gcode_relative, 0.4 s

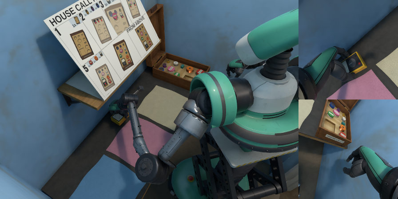R 385 -149 120, 5 -13 -99, 94 35 0, 11, tips 15 28 125, 15 66 126, 6 43 74, -10 40 66, -21 39 60. L 340 516 46, -3 -1 -100, -76 -64 3, 57, tips 15 -12 124, 24 -83 125, 7 -83 125, -10 -41 57, -21 -39 52. Base. Camera -332 497 912, 64 -14 -76, -24 -97 -3

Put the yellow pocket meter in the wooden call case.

T1 G91 G1 X0.0 Y0.0 Z0.0 A0.0 B0.0 C0.0 S11.3
T2 G91 G1 X16.3 Y-55.7 Z20.8 A-0.3 B0.5 C-8.0 S42.2
T2 M100 (ring) -0.4 -0.8 -1.0
T2 M100 (little) -0.4 -0.9 -0.7
